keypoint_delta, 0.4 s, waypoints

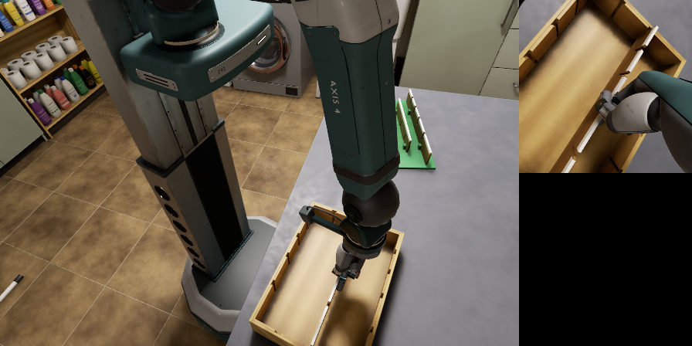R 89 603 250, -33 79 -52, 48 61 63, 0, tips 36 74 98, 20 54 125, 5 40 64. Base. Camera 671, -8 73 68, 99 11 0

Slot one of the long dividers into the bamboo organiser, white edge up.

R499522500501500500501500500t488501500i502499500m500500500 B500500500
